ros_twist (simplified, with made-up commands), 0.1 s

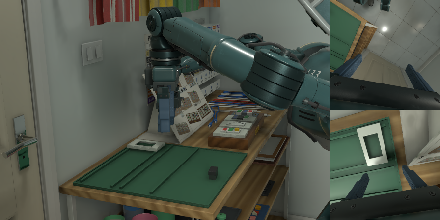R 526 -419 918, 12 -4 -99, -31 -95 0, 84. L 462 207 1122, 0 0 -100, 0 100 0, 110. Base. Camera 373 1166 1396, 9 -96 -26, -100 -9 -3

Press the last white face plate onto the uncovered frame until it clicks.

right_twist: {linear: {x: 0.196, y: -0.014, z: -0.039}, angular: {x: 0.00, y: 0.00, z: 0.00}}
right_gripper: {position: 0.084}
left_twist: {linear: {x: 0.000, y: 0.000, z: 0.000}, angular: {x: 0.00, y: 0.00, z: 0.00}}
left_gripper: {position: 0.110}
cmd_vel: {linear: {x: 0.000, y: 0.000}, angular: {z: 0.00}}
